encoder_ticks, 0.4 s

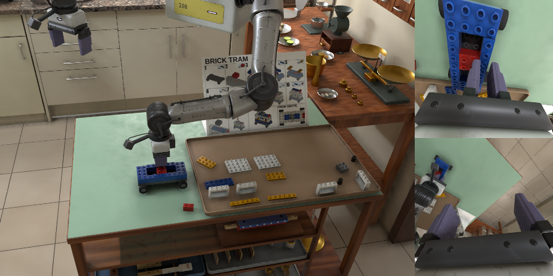R joints 99 28 -88 82 97 -98 54, 593 -139 437, 0 0 -100, 0 -100 0, 94. L joints 53 24 -74 79 57 -84 3, 544 120 74, 0 0 -100, -76 -65 0, 15. Torso joints 469. Base. Camera 1385 711 958, -71 -36 -61, -47 88 4
3178,2368,1047,2980,3155,939,2667,94,2650,2321,1210,2952,2700,1097,2078,15,469,0,0,2048

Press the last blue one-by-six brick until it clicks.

3178,2368,1047,2980,3155,939,2667,94,2640,2320,1206,2968,2691,1096,2095,15,469,0,0,2048
